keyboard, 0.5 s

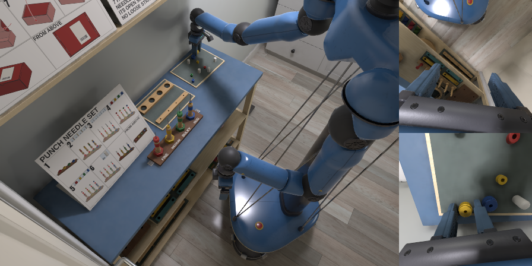R 15 1121 1287, 0 100 0, -46 0 -89, 33. L 121 1078 466, 0 100 0, -1 0 -100, 94. Base. Camera 1143, 2 84 55, 100 -3 0

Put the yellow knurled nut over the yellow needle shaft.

R> x33
